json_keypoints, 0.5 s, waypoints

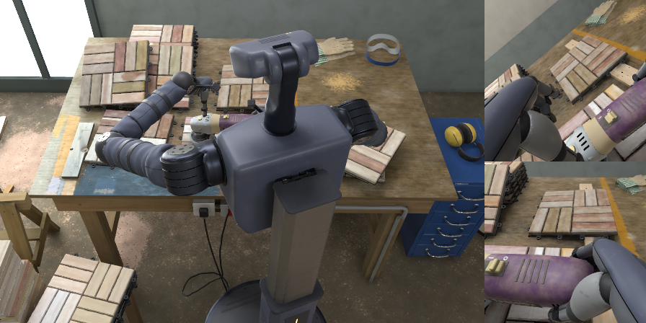R 532 -121 135, 33 48 -81, 80 -60 -2, 41, tips 10 9 126, 20 71 126, 4 59 127, -12 58 122, -27 61 109. L 585 9 253, 3 -18 -98, -81 58 -13, 69, tips 15 11 123, 15 -103 125, 6 -43 75, -10 -40 66, -22 -39 60. Base. Camera -650 366 1380, 62 -24 -75, -36 -93 1
{"right": {"points": [492.3, -179.1, 232.1, 507.8, -103.3, 135.4, 556.6, -139.6, 134.0], "thumb": [10.5, 9.0, 126.3], "index": [20.3, 70.9, 125.6], "middle": [4.2, 58.8, 127.3], "ring": [-12.2, 58.0, 121.9], "little": [-26.9, 60.8, 109.4]}, "left": {"points": [581.6, 30.7, 371.3, 549.0, 35.2, 247.5, 621.1, -16.3, 258.9], "thumb": [14.8, 11.2, 123.3], "index": [15.0, -102.7, 124.7], "middle": [6.0, -43.4, 74.6], "ring": [-9.7, -40.0, 66.2], "little": [-21.7, -38.8, 59.7]}, "base": [0.0, 0.0, 0.000]}

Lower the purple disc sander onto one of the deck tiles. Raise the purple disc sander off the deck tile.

{"right": {"points": [466.9, -131.0, 235.0, 484.2, -48.0, 147.0, 523.0, -72.4, 143.6], "thumb": [22.2, 31.0, 126.4], "index": [20.5, 53.0, 121.0], "middle": [4.9, 48.0, 122.2], "ring": [-12.2, 58.1, 122.0], "little": [-28.0, 60.6, 109.4]}, "left": {"points": [538.1, 76.0, 381.6, 495.8, 55.1, 265.1, 562.5, 22.2, 270.7], "thumb": [14.9, 0.3, 124.3], "index": [14.7, -94.2, 125.4], "middle": [6.0, -43.6, 74.7], "ring": [-9.7, -39.7, 67.1], "little": [-21.3, -39.1, 59.9]}}
